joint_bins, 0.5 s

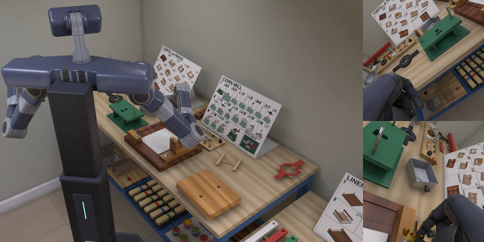R joints 80 44 -84 99 55 -65 -18, 475 -278 114, 0 -1 -100, 88 47 0, 0, tips 15 40 123, 17 53 124, 7 45 63, -10 41 57, -22 41 51. L joints 82 39 -48 102 69 -104 -50, 389 367 207, 0 0 -100, -70 71 0, 9, tips 18 -30 107, 18 -64 108, 7 -44 74, -10 -40 66, -21 -39 60. Torso joints 693. Base. Camera -1198 -497 1172, 83 8 -54, 10 -99 1

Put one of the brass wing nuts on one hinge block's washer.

130 127 126 130 130 128 125 0 128 128 128 128 127 128 128 128 128 128 129 127 128 128 128 128 128 128 128 128 128 128 25 128 128 128 128 128 128 128 128 128 128 128 128 128 128 128 128 128 128 128
